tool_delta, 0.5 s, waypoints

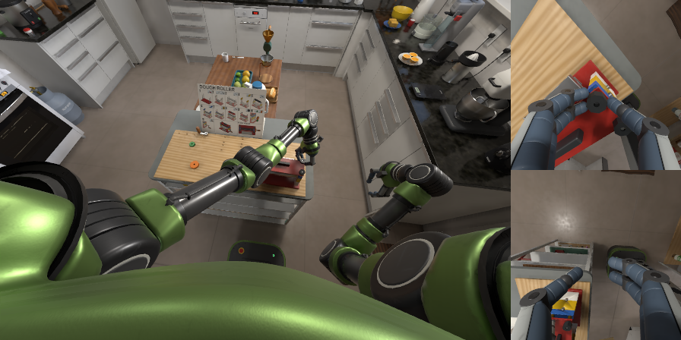R 487 663 272, 0 100 0, 2 0 -100, 36, tips 0 -27 145, 12 26 147, -12 26 147. L 243 744 452, -1 100 0, 55 0 -84, 25, tips 0 24 145, 12 -19 146, -12 -18 146. Base. Head 8 62. Camera 1825, 0 88 47, 100 0 0

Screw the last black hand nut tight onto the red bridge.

R499501500500500500501t500500500i500500500m500500500 L498479500500500418511t500503500i500493501m500491500 B500500500
